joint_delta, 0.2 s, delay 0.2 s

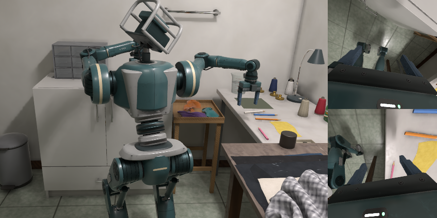R joints 97 34 80 114 82 93 34, 48 -591 888, 0 0 -100, -5 -100 0, 93. L joints 100 1 -79 82 -81 102 -97, 410 -72 959, 0 0 -100, 0 -100 0, 110. Torso joints 267. Base. Camera -1259 385 1416, 88 -33 -35, -34 -94 4

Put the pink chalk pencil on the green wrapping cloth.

R497580544490528459488483
